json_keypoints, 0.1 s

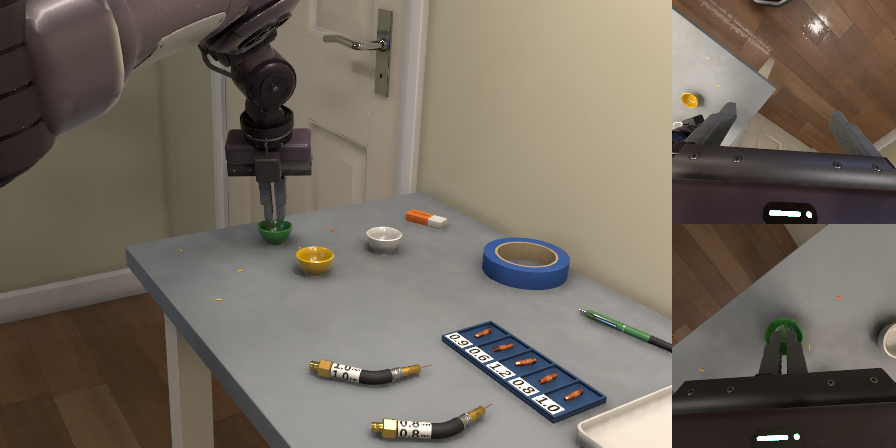R 704 -69 48, 26 7 -96, 41 -91 5, 5. L 530 124 292, 0 0 -100, 0 100 0, 110. Camera -202 -575 452, 84 38 -38, 42 -91 3
{"right": {"points": [673.0, -77.4, 163.3, 698.9, -57.6, 47.1, 709.4, -80.8, 48.2]}, "left": {"points": [530.0, 124.4, 412.5, 529.7, 189.5, 292.5, 529.6, 59.5, 292.4]}}

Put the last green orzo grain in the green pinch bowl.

{"right": {"points": [664.3, -80.1, 196.5, 681.8, -42.0, 79.3, 708.8, -101.6, 82.3]}, "left": {"points": [529.3, 124.2, 412.7, 529.2, 189.4, 292.8, 529.1, 59.4, 292.6]}}
